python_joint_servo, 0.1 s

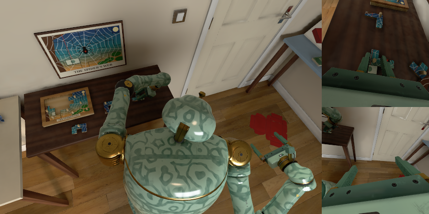R joints -49 6 104 140 -78 90 -95, 180 -446 250, 89 17 -43, 36 -85 40, 110. L joints 99 1 -117 58 137 -139 32, 549 165 38, -15 70 -69, 98 20 0, 32. Torso joints 236. Base. Camera -129 121 1035, 51 -9 -85, -1 -100 9
right.servo_j([-0.847, 0.100, 1.807, 2.444, -1.357, 1.566, -1.666])
right.gripper.move(0.110)
left.servo_j([1.719, 0.018, -2.038, 1.020, 2.399, -2.419, 0.551])
left.gripper.move(0.032)
torso.move(0.236)
base.move(0.000, 0.000, 0.000)

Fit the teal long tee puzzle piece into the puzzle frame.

left.servo_j([1.699, 0.018, -2.032, 1.012, 2.369, -2.403, 0.539])
